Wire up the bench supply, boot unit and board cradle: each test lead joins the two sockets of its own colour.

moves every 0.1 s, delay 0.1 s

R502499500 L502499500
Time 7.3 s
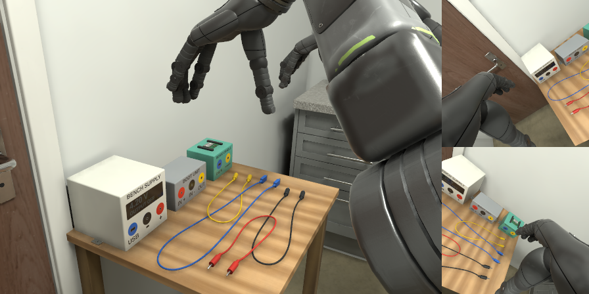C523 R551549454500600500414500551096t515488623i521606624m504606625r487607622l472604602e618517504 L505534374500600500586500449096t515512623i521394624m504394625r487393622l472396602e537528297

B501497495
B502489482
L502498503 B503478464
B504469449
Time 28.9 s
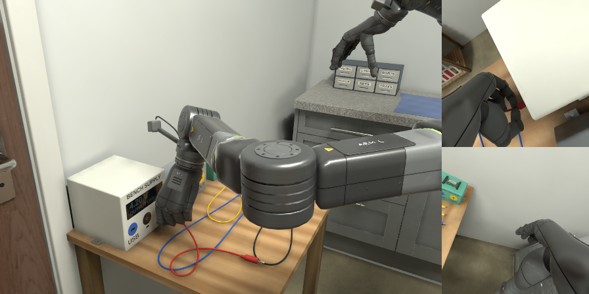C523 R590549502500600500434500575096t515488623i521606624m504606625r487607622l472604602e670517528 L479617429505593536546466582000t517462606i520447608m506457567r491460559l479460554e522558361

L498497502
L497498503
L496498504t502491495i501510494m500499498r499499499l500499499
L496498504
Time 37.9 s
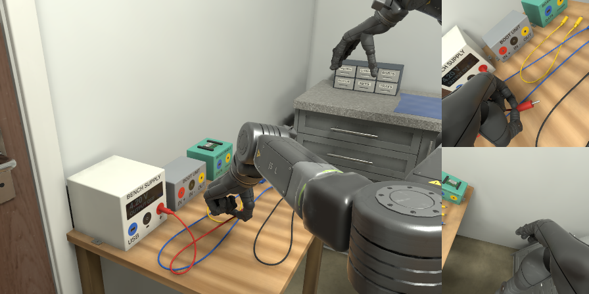C523 R590549502500600500434500575096t515488623i521606624m504606625r487607622l472604602e670517528 L512609417518598504578488438000t516462606i519448608m507456564r490458557l478459552e545553323

L497498513498465497500t502495498i501505497m500500504r500501503l501501503
L497498513499465496500
L497498513499465496500t502494497m500501503r500500502l500501502
L498499513500465496500t502493497i501507496
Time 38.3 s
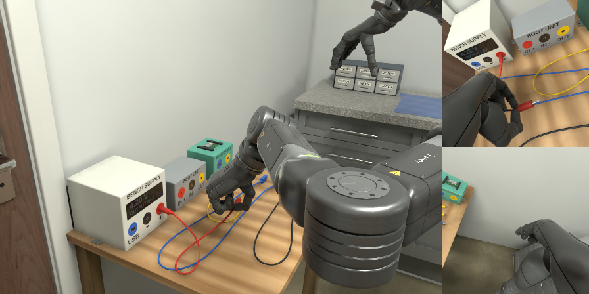C523 R590549502500600500434500575096t515488623i521606624m504606625r487607622l472604602e670517528 L510609422519597511597483484000t516463607i519447608m507456568r490459560l479460555e537554333

L498499513500465496500t502492496
L498499513501466496500e482502531
L498499513501465496500t502491496i502508495e483499533
L499499513501465497500t502491495i502509494m500499499l501499499
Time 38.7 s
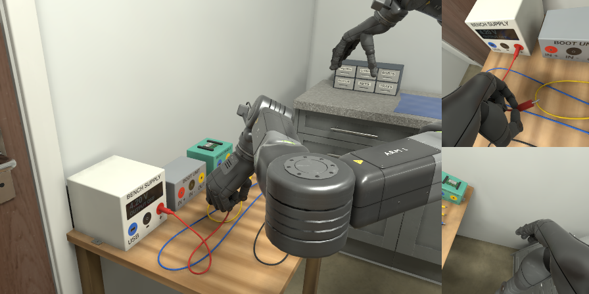C523 R590549502500600500434500575096t515488623i521606624m504606625r487607622l472604602e670517528 L509609428517596521592476532000t516463607i519448608m507457569r490459561l478461556e528556345

L499499514502466497500t503490495r500500499
L498500515503465497500t502490495
L497501515503465497500t502494497i500506496
L496504516503465498500t502495497i501506497
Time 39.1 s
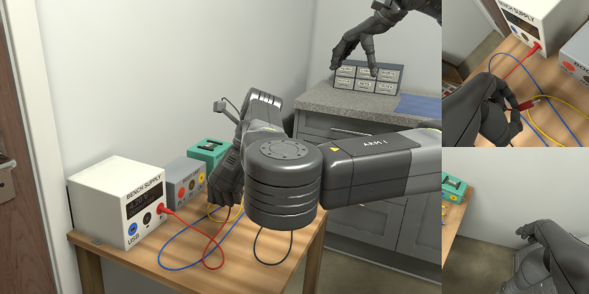C523 R590549502500600500434500575096t515488623i521606624m504606625r487607622l472604602e670518528 L507609434509595531564471572000t516462607i519448608m507456568r490459561l479460555e523556358

L494507516503467499500t502494497m500500501r500500501l500500501
L492511513503473499500t502493497i501507496
L492513509502481499500t502492496
L495508505502490500500i501508495
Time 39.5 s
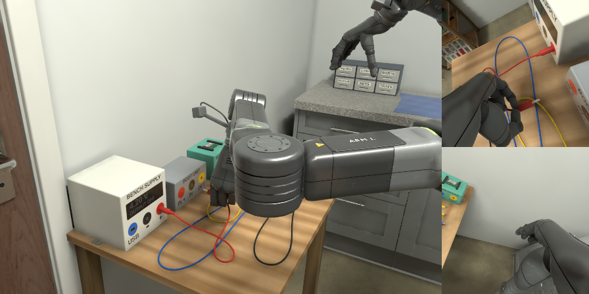C523 R590549502500600500434500575096t515488623i521606624m504606625r487607622l472604602e670518528 L504613441496593535527467590000t516463607i519448609m507456569r490459562l479460556e520559370

L499503502t502491495
Lt502490495i502509494m500500499r500500499l500500499
L501498499i502510494m500500497r500499497l500500498
Lt502489494
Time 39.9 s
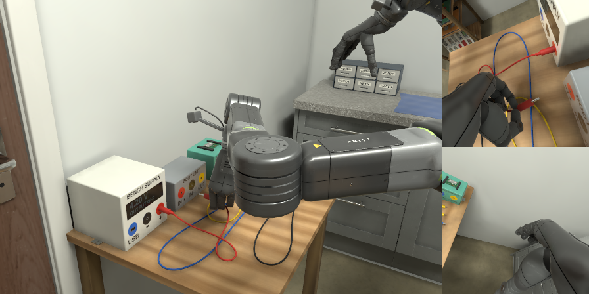C523 R590549502500600500434500575096t515488623i521606624m504606625r487607622l472604602e670517528 L502615442494593536522466591000t516463607i519448608m507456569r490459561l478460555e520561371

Li502511493m500500497l501499498
Lt502488493m500500497r500499497l501499498
L497500501499502499500
L489502502498505497500m500499498l500499498e499497505
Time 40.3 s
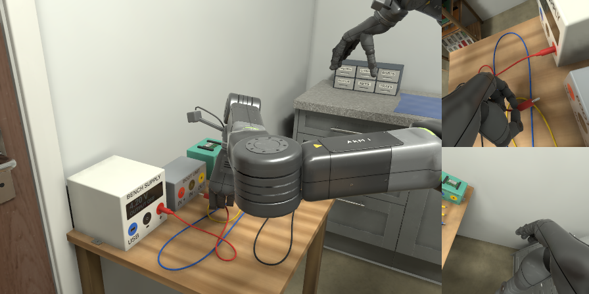C523 R590549502500600500434500575096t515488623i521606624m504606625r487607622l472604602e670517528 L502615441495593536523466591000t516463607i519448608m507456565r490458558l479459553e520560371

L484503504497509496500
L482503505497511496500
L484502506497509496500
L487500506498506498500
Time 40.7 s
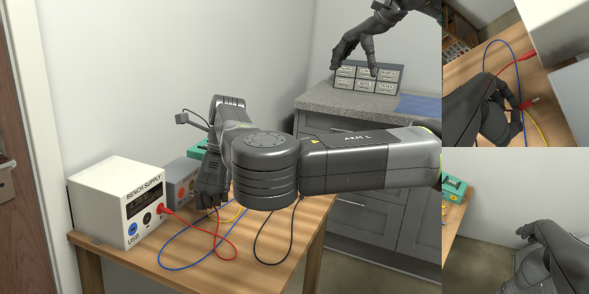C523 R590549502500600500434500575096t515488623i521606624m504606625r487607622l472604602e670518528 L496617443505594532532468589000t516463607i519448608m507455563r490457557l478458551e520560374

L492499505499503499500
L497498502
L500498500
hold
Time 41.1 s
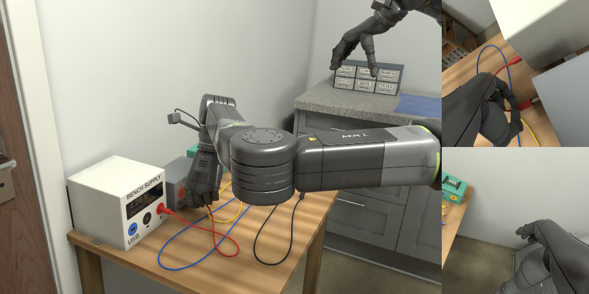C523 R590549502500600500434500575096t515488623i521606624m504606625r487607622l472604602e670518528 L492617445508595531535468588000t516463607i519448608m507455563r490457557l478458551e519560378

hold
L500498500501502501500
L498498501501504502500
L497498502
L498498502
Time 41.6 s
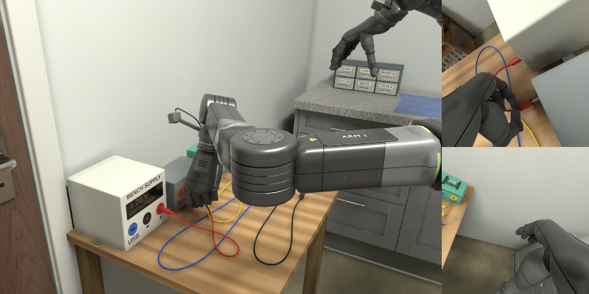C523 R590549502500600500434500575096t515488623i521606624m504606625r487607622l472604602e670518528 L492617445507595531538468587000t516463607i519448608m507455563r490457557l478458551e519560377

L498497502
L497496501
L497496501
L497496502t503487493i502512492m500500499r499499499
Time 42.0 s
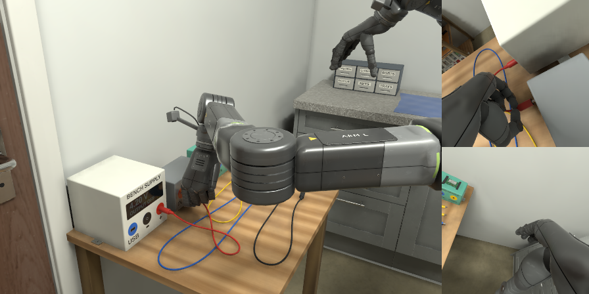C523 R590549502500600500434500575096t515488623i521606624m504606625r487607622l472604602e670518528 L490617445507595531538468587000t516462607i519448608m507455563r490457557l478458551e519560378

L498497502t504485491i503514490
Lt504483489i503516488
Lt505481487i504518486
Lt505479486i504520485
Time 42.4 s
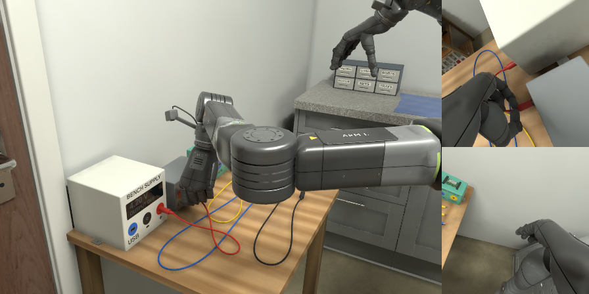C523 R590549502500600500434500575096t515488623i521606624m504606625r487607622l472604602e670518528 L490616446508595531538468587000t515462607i519448608m507455563r490457556l478458551e519560378

L499498501t506475482i506523481
L497498502t506475481i506523480m500500501
L497498504t506474480
L496497504t506473480i506524479
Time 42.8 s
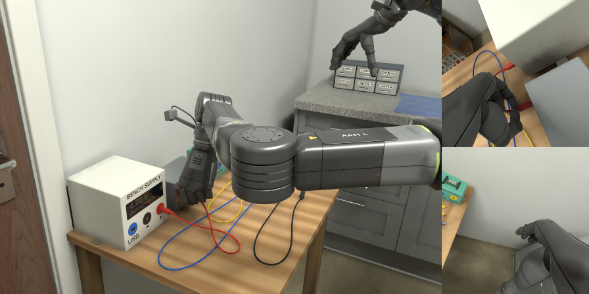C523 R590549502500600500434500576096t515488623i521606624m504606625r487607622l472604602e670518528 L489616446508595531538468587000t515462607i519448608m507455563r489457556l478458551e519560379

L495497505t506473479i506524478
L493498506
L492498506t507472477i507526476
L493498506
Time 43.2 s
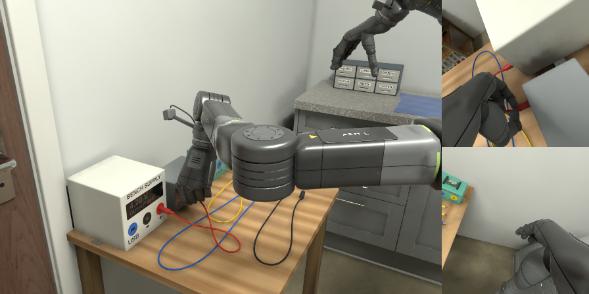C523 R591549502500600500434500575096t515488623i521606624m504606625r487607622l472604602e670518528 L488616447507595531538468587000t515461607i519448609m507455563r489457556l478458551e519560380

L493497507
L492498506t508472476i507528474
L492498504i507528474
L496498502t506479484i505521482m500500502r500501502l500501501
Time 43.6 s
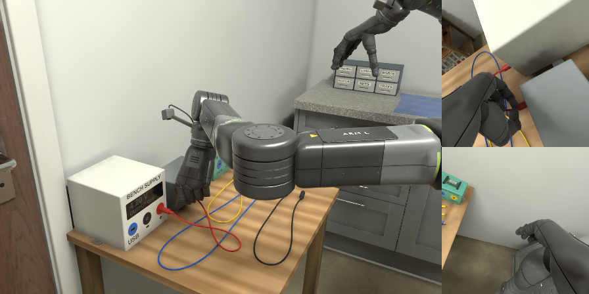C523 R591549502500600500434500575096t515488623i521606624m504606625r487607622l472604602e670518528 L488616447508595531538469587000t514460607i519446609m507455563r489457556l478458551e519560382

L500499499t504494494i502506493m499502507r500502506l500501503
L501499499t503506499i499494498m499501509r501504507l501502504
L501498499t503508500i499492499m499500506r500502507l501502507
Lt502508501i498491500m500500502r500501505
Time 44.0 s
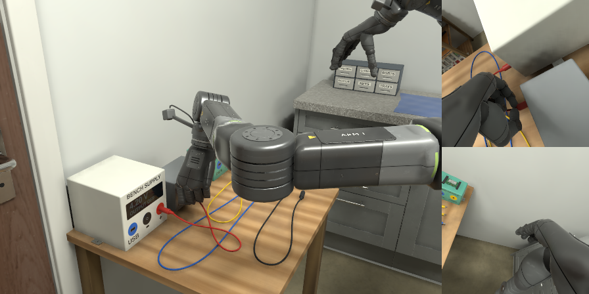C523 R590549502500600500434500576096t515488623i521606624m504606625r487607622l472604602e670518528 L488616447507595531538468587000t515461607i519446608m506456567r490458559l478459553e519560380

Lt502507501i499495501m500500502
Lt501502500i500499500
Lt500499499m500500502
Lt499498500
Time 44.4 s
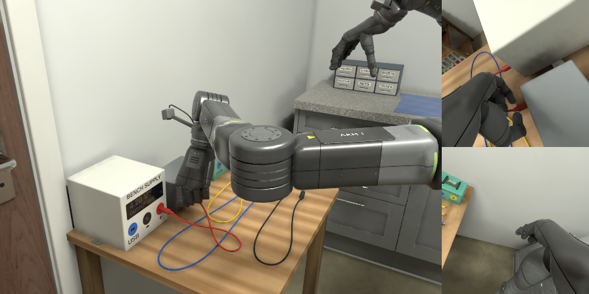C523 R590549502500600500434500576096t515488623i521606624m504606625r487607622l472604602e670518528 L487616447507595531538468587007t518469607i518437608m506456572r490460566l479461559e519560380

Li500501500m500500501
L502494498
L503486494
L508478491499502501500e501489489
L515473488498506501500
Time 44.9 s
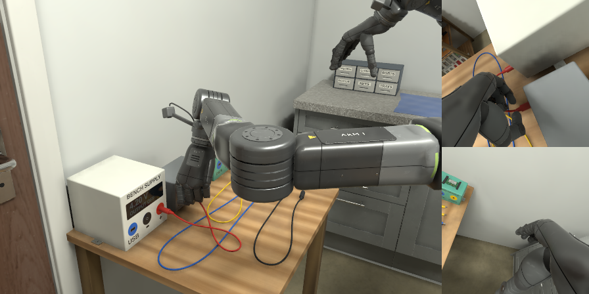C523 R590549502500600500434500575096t515488623i521606624m504606625r487607622l472604602e670518528 L488614446507595531538468587005t517468607i518438608m506457574r490460566l479461559e519559379

L526473492496514501500t500506500i499494500
L537479502493524502500t499512501i498489500
L543486514492531504500t498517501i498484500e499486508
L544494523491535506500t497518508i498483509e499480519
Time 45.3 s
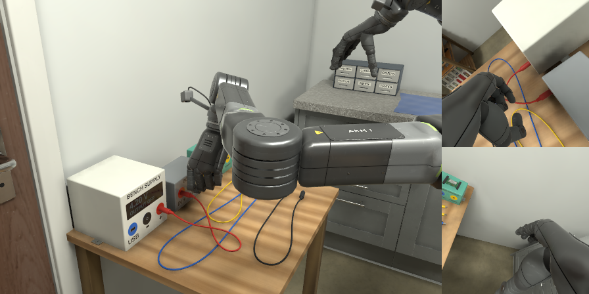C523 R590549502500600500434500575096t515488623i521606624m504606625r487607622l472604602e670517528 L498604443510596525555474579013t517472607i517433608m506456574r490460566l479461559e519555374

L542499527491536508500t498516513i498483515e499482523
L540501527492536509500t500510513i499489513e500488526
L539502526494536509500
L539501526495536509500
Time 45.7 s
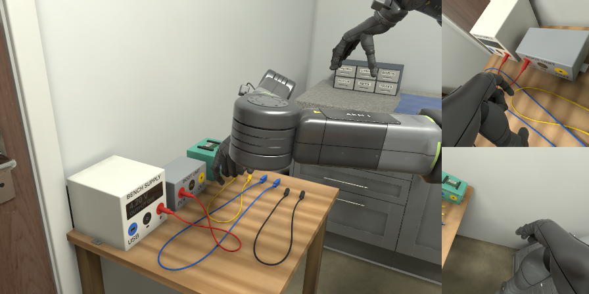C523 R590549502500600500434500576096t515488623i521606624m504606625r487607622l472604602e670518528 L515603452508599507590490543044t514493619i515412622m506456574r490460566l479461559e519548383

L540502527497536509500t500501501
L541503528499535507500e502497522
L539507526500531504500e502497519
L533512521500524501500t500501500e502503517
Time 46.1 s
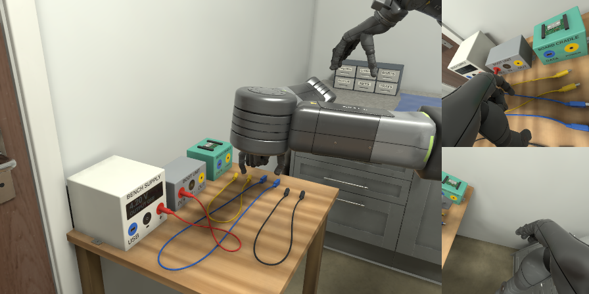C523 R590549502500600500434500575096t515488623i521606624m504606625r487607622l472604602e670517528 L531605463497600501600503493045t515494622i515411623m506456574r490460566l479461559e520547393

L522517514500516500500
L511521507500509500500
L505517502
L502508500
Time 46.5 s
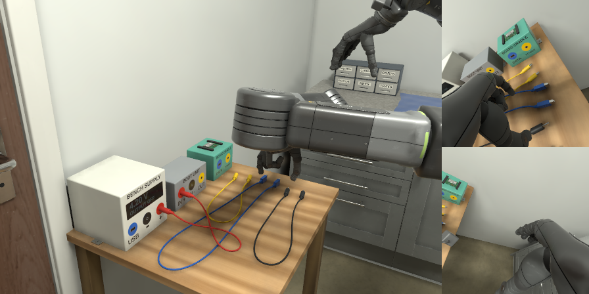C523 R590549502500600500434500575096t515488623i521606624m504606625r487607622l472604602e670517528 L540610470495600501595505468046t515495622i515411623m506456574r490460566l479461559e520549399

hold
hold
L500506499501500499500
L500513499
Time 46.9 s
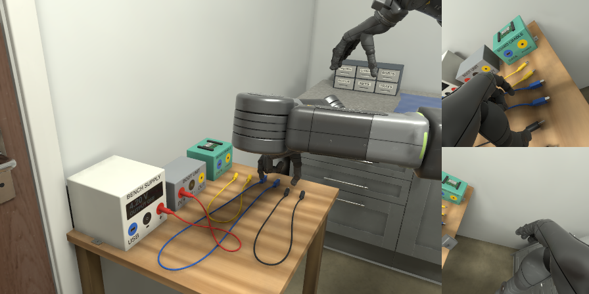C523 R590549502500600500434500575096t515488623i521606624m504606625r487607622l472604602e670517528 L541614470496600502594505467046t515495622i515411623m506456574r490460566l479461559e520551399

L500516499500500499500
L501513500
L501507500
L500503500
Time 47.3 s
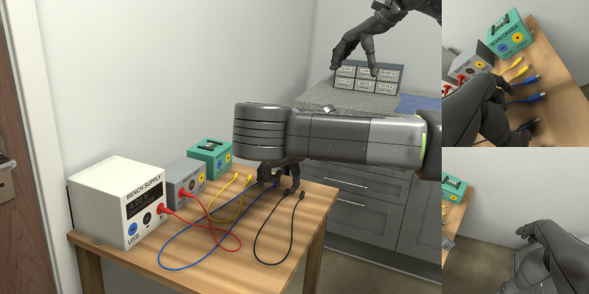C523 R590549502500600500434500575096t515488623i521606624m504606625r487607622l472604602e670517528 L541620470497600502594503467046t515495622i515411623m506456574r490460566l479461559e520554399

L493500502
L488499504t500499498i500503496e500495498
L491496503t500495492i501508487e500495498
L498494501t501489484i501511485
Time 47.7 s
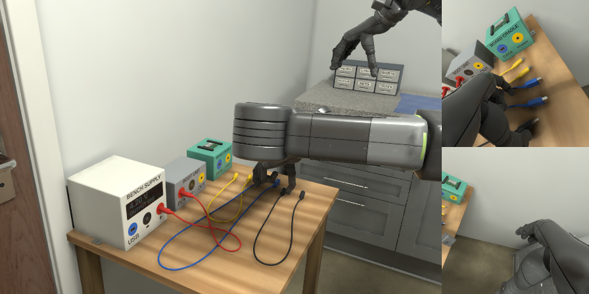C523 R590549502500600500434500575096t515488623i521606624m504606625r487607622l472604602e670517528 L537621471497600502594503467044t515494621i515414621m506456574r490460566l479461559e520554398

L502492499t501488486i501510489
L502490498t501489491i501510496
L503493496501499500500t500491497i501510499
L504497495503497499500t501489500i501511500
